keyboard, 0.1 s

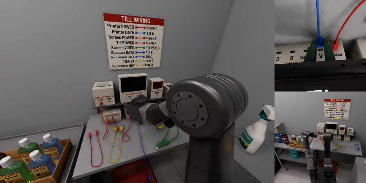R -12 465 560, -14 87 48, -96 0 -27, 16. Base. Head 60 24. Camera 1426, 0 41 91, 100 0 0

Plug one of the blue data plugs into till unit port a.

> d1 x16
